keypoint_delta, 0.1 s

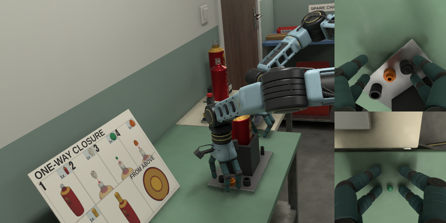R 278 659 1401, 0 100 0, 90 0 -44, 27, tips 19 -22 131, 19 22 131, -19 22 131, -19 -22 131. L 94 639 1049, 0 100 0, -32 0 95, 71, tips 19 44 131, 19 -43 131, -19 -44 131, -19 44 131. Base. Camera 673, -5 35 94, 99 14 0

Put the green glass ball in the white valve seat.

R500501501509500495491499504t500505500i500495500m500495500r500505500 L500500500498500504501500496t500500500i500500500m500500500r500500500 B500500500
